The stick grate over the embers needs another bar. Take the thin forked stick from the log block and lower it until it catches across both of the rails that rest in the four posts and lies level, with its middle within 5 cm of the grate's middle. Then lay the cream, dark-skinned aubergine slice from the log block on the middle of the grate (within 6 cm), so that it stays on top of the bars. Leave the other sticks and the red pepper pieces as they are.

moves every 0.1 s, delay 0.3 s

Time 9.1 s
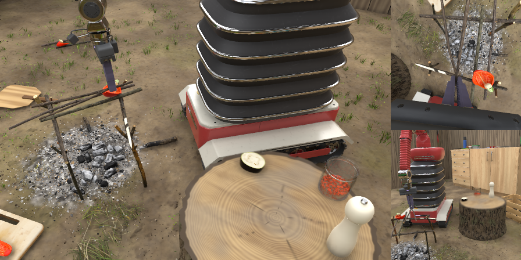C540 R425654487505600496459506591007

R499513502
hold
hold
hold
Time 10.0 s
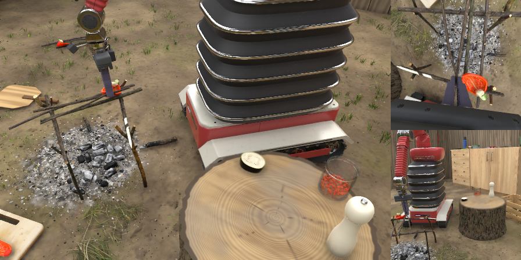C540 R421665494504600496460506591007

R503519496
R500514499
R500511500
R500509500
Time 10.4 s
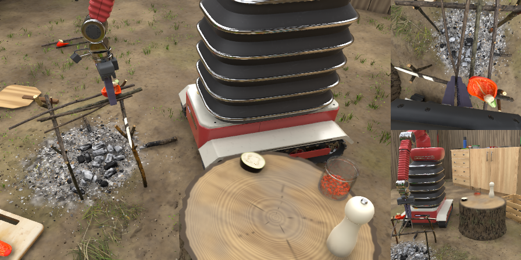C540 R423673491504600495459506591007

R499505500
hold
hold
R500499500500500500511
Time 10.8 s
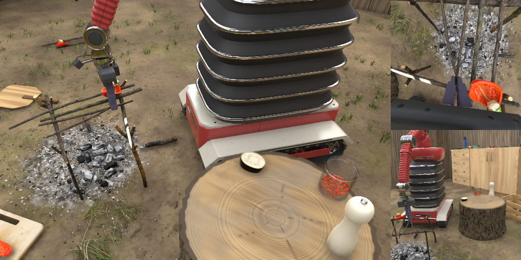C540 R423678491504600495459506591007

hold
hold
hold
hold
hold
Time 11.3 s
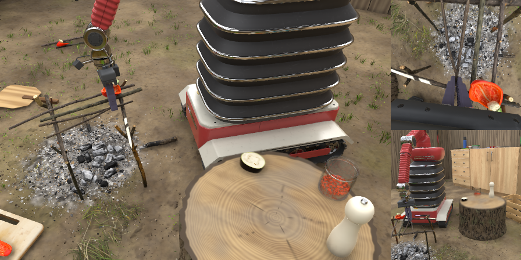C540 R423678491504600495459506591007

R500497500
R500488500
R500477500
R500463500500498500500
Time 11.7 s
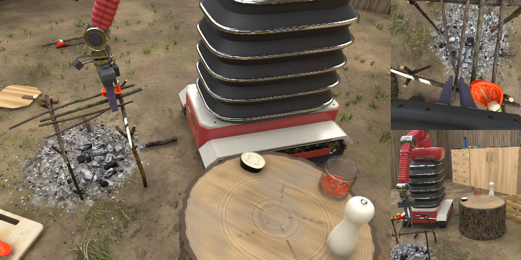C540 R423678491504600495459506591018

R501453500501496500540
R504446495501494500540
R511448488501493499540
R521460476500493499540
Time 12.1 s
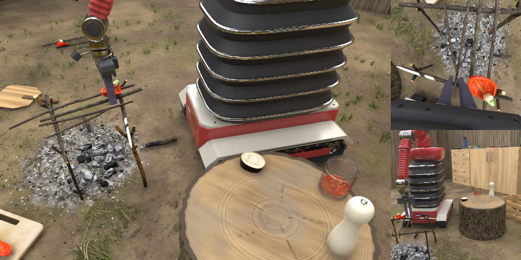C540 R423665491503600495457506590018

R531476465501493499540
R538490458501493500540
R540496456501493500540
R541498457500493500540
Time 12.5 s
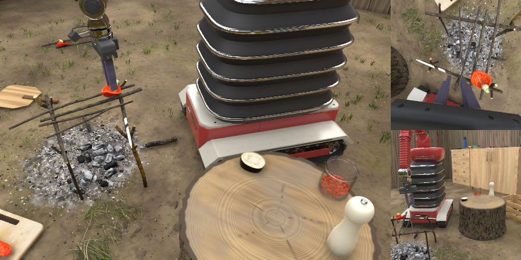C540 R431649482504600497448505585038

R540498457500493500540
R541499458500494500535
R542499459500494500500
R543499460500493500500
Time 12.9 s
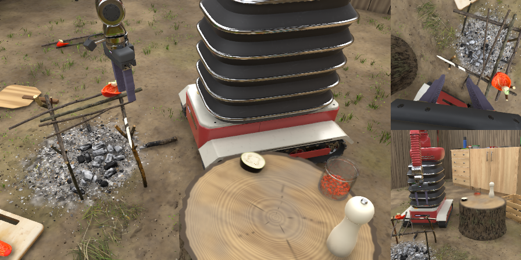C540 R445648467503600498441504581069

R544499461500493500500
R546499462500493499500
R546498463500494500500
R547498465500494500500
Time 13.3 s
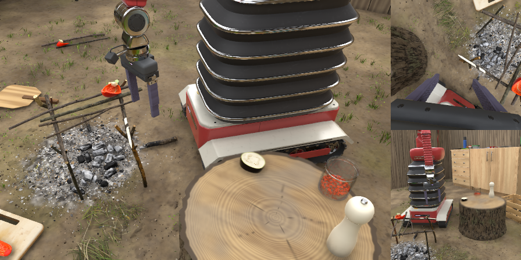C540 R465649448503600499433502574100

R548499467500493500500
R549499469500493500500
R551499470500493500500
R552498472500493500500
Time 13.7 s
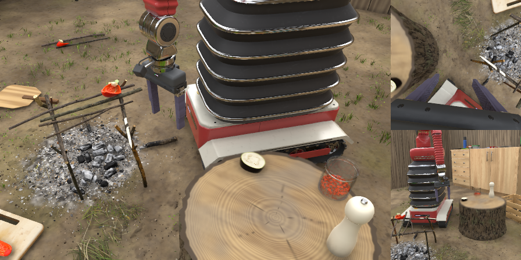C540 R484648434502600500426502568100

R553499474500493500500
R553499475500494500500
R553499476500494500500
R553499477500493500500
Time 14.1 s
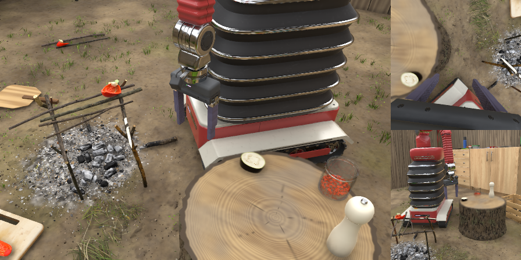C540 R502648425502600501421501561100

R553500477500493500500
R551504478500494500500
R547510480500494500500
R533515486500495499500
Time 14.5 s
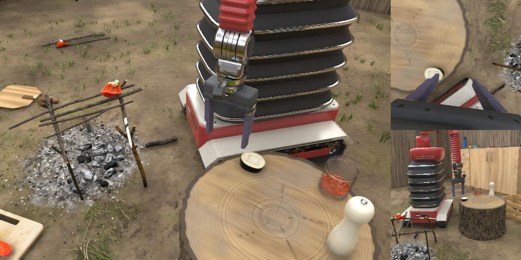C540 R524649415501600501415500553100

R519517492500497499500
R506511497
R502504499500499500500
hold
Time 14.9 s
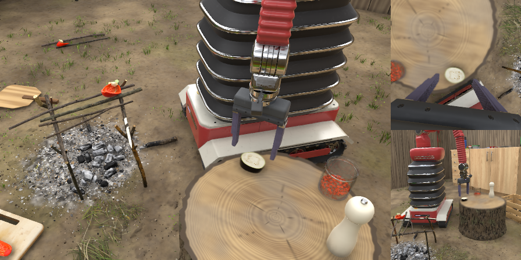C540 R541653408501600502412500547100

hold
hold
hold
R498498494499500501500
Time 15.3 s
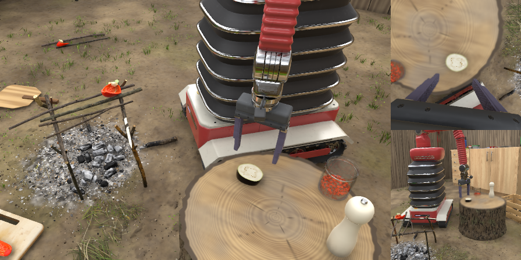C540 R542655408501600502411500546100

R495498486497500501500
R492498478496500502500
R490499476495500502500
R492499478496500502500
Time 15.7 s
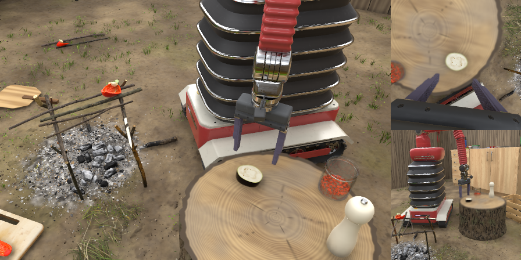C540 R541655406500600501411500546100

R493499483497500502500
R496498490
hold
R500499499499500500500
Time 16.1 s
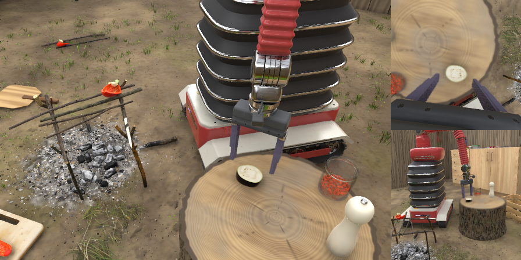C540 R538655397497600495411500546100

hold
hold
R500507500
R501516500
